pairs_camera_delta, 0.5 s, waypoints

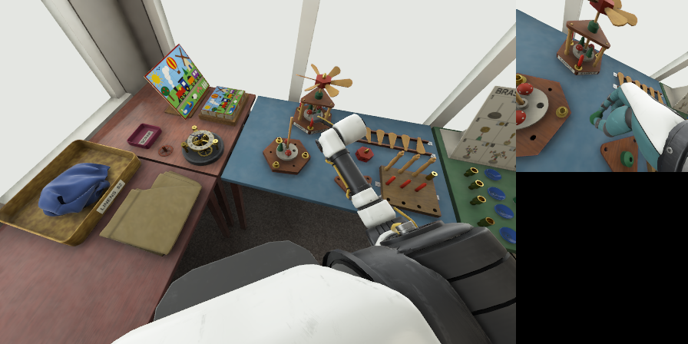R 282 -101 791, -12 52 85, 50 -70 50, 2, tips 15 35 124, 16 59 125, 6 45 63, -10 43 56, -22 42 51. Base. Camera 732, 0 -55 -83

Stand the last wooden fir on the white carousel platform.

position x=-98 y=-26 z=+34 rotation rx=+4.6 ry=-16.1 rz=-14.5 grip=-2 thumb thumb_x=+1 thumb_y=+10 thumb_z=-3 index index_x=+1 index_y=-10 index_z=-3 middle middle_x=+0 middle_y=+0 middle_z=+0 ring ring_x=+0 ring_y=+0 ring_z=+0 little little_x=+1 little_y=+0 little_z=+0 | base forward=+0 left=+0 turn_left=+0.0
